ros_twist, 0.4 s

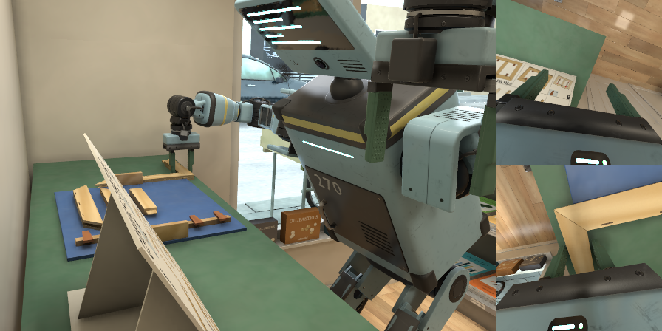R 296 -565 17, 0 -1 -100, 100 -3 0, 48. L 434 441 295, 0 0 -100, 0 100 0, 110. Base. Camera 773 693 388, -49 -84 -25, -87 49 4

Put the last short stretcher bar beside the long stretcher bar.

right_twist: {linear: {x: 0.025, y: 0.027, z: 0.081}, angular: {x: 0.00, y: 0.00, z: 0.00}}
right_gripper: {position: 0.048}
left_twist: {linear: {x: 0.000, y: 0.000, z: 0.000}, angular: {x: 0.00, y: 0.00, z: 0.00}}
left_gripper: {position: 0.110}
cmd_vel: {linear: {x: 0.000, y: 0.000}, angular: {z: 0.000}}
